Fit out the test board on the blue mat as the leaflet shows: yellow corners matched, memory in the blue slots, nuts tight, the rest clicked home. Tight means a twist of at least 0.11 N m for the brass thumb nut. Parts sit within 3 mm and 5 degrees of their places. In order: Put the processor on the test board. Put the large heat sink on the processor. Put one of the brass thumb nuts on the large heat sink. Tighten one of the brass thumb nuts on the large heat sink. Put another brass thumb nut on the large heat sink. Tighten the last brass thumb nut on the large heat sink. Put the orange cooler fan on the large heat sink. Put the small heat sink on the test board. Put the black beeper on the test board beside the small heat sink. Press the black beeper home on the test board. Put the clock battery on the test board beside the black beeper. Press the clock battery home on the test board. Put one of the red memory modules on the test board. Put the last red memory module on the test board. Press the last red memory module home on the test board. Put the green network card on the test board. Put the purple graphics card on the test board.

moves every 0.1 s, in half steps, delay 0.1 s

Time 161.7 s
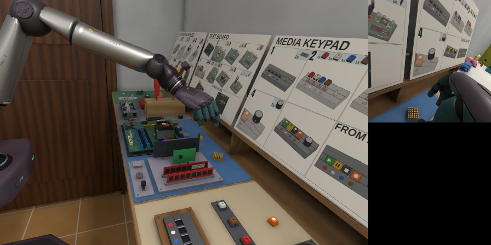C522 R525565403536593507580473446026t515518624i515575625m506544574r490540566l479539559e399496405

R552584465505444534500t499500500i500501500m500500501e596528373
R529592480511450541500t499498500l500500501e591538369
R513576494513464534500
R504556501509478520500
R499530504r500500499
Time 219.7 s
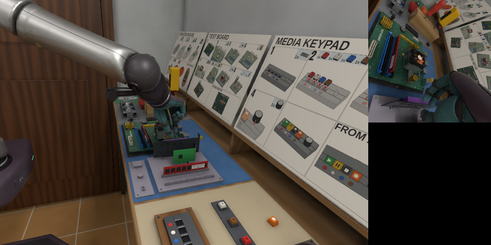C522 R496568388526596507503493600012t515533624i524560625m506560625r490540566l479539559e406496363

R551528436492446536500
R542526447494454535500t500499500m500501500
R528526464496466526500
R516528478497478518500
R504520492
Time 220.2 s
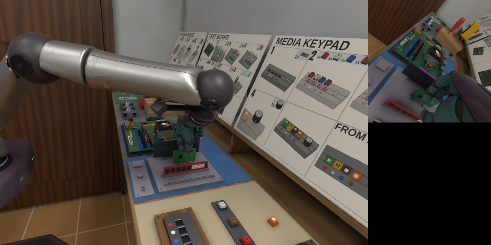C522 R505575376500600507469494595013t515533624i524560625m506561625r490540566l479539559e431522359

hold
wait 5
R499498503
hold
hold
R496510501
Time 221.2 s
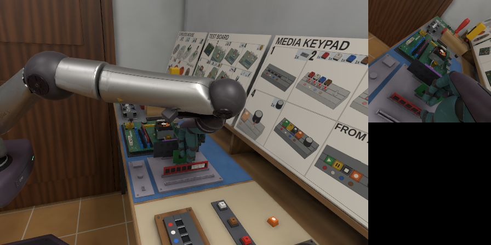C522 R505577376498600506467493594013t515533624i524560625m506561625r490540566l479539559e432524359

R496520501
R496532501
R498534501
R498528501
hold
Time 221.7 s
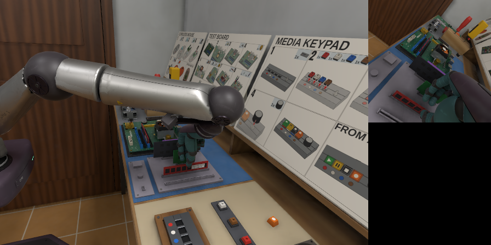C522 R505582376498600506467493594013t515533624i524560625m506561625r490540566l479539559e433524359

R498506501
hold
hold
Rt500505500i500496500m500495500
hold
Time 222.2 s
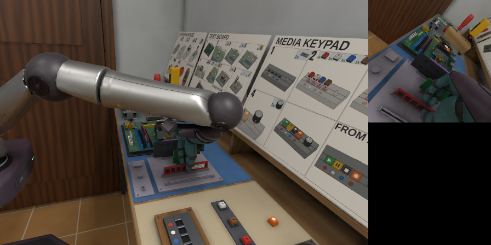C522 R505583376498600506467493594011t515533624i524560625m506560625r490540566l479539559e433524359

Ri500496500m500495500
Rt500504500i500496500m500495500
Rt500504500i500496500m500495500
Rt500502500i500496500m500498500
Rt500504499i499499500m500498499
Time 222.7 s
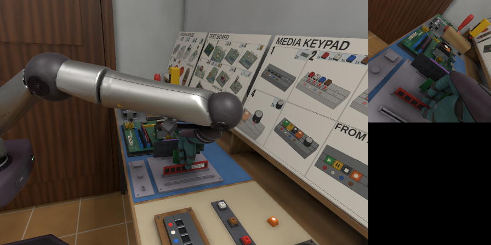C522 R505583376498600506467493594001t515538625i524554625m506554626r490540566l479539559e433524359

Rt501512496i498496498m500494497r500500498l500500499
Rt502520492i498493496m499491495r500500497l501500497
Rt503521491i498491496m499489494r500500497
R498492501i498490496r500500497l501501497
R498480501m499488494r500500497
